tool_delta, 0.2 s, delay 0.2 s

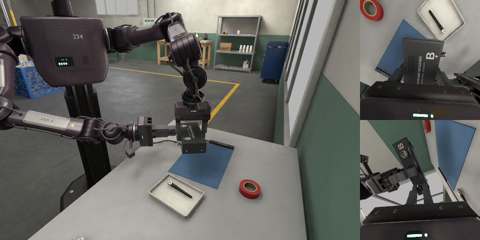R -22 336 594, 99 0 11, -3 96 29, 14. L 42 335 554, -1 100 2, -99 -1 -10, 75. Camera 457, 1 44 90, 100 -1 0

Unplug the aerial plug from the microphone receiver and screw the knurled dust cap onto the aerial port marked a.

R497500500501500608486 L501500498501501499490
